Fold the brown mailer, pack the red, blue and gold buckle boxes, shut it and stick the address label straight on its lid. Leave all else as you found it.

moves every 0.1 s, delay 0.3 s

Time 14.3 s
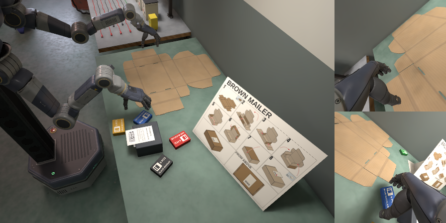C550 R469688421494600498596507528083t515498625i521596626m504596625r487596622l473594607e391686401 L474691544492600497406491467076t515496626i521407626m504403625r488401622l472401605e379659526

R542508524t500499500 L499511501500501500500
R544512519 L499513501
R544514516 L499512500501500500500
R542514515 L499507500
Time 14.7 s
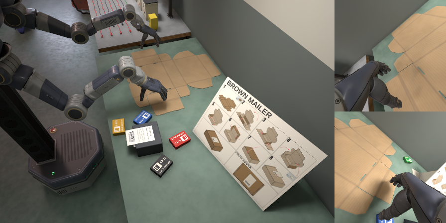C550 R488690433491600497594509533089t515495624i521598626m504598625r487599622l472599605e404675406 L474694544492600497406491467088t515504625i521402625m504402625r488401622l472401605e378660526

R540514514 L498502499500500500500
R526510509
R509504503
hold
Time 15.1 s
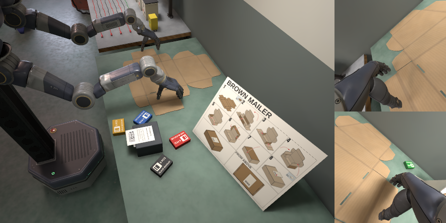C550 R507696441491600497594510533089t515495624i521598626m504599625r487599622l472599605e415661412 L474697544492600498406491467088t515504625i521402625m504402625r488401622l472401605e378662526

hold
L499499500
hold
R499502499 L499502500
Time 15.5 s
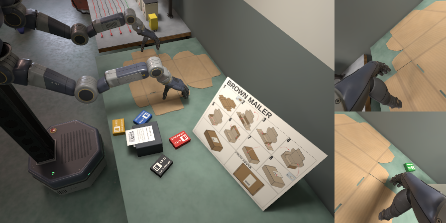C550 R509697441492600497594509532089t515495624i521598626m504599625r487599622l472599605e416659413 L473697544492600498406491467088t515504625i521402625m504402625r488401622l472401605e378662526

R499510499 L499510500
R498515499 L499515499
R498510500 L499510499
L499502500
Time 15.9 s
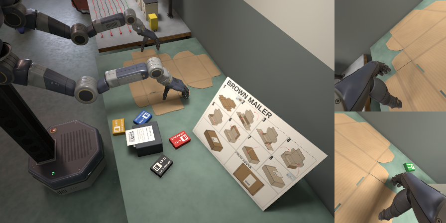C550 R510699441492600497594508532089t515495624i521598626m504599625r487599622l472599605e415659413 L474699544492600498406491467088t515504625i521402625m504402625r488401622l472401605e377662526

hold
hold
hold
hold
R499500500 L499501500
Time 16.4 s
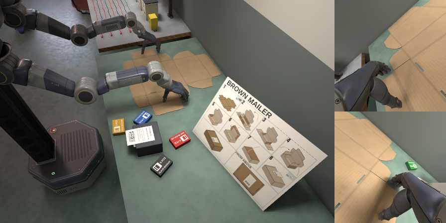C550 R510702441492600498594508532089t515495624i521598626m504599625r487599622l472599605e415660413 L474702544492600498406491467088t515504625i521402625m504402625r488401622l472401605e377663525

R499502500 L498503500
R498504500 L498504500
R498504500 L499504500
R499504500 L499504500
R499504500 L498505499m500499500
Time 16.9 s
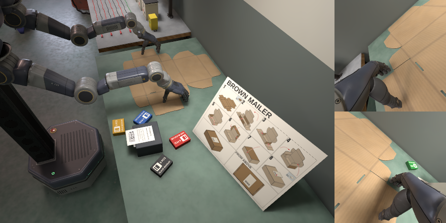C550 R510704441492600498594508532089t515495624i521598626m504599625r487599622l472599605e415660413 L474703544492600498406491467088t515504625i521402625m504402625r488401622l472401605e377663525

R498506500 L498507500
R499499500 L499499500
hold
R499500500
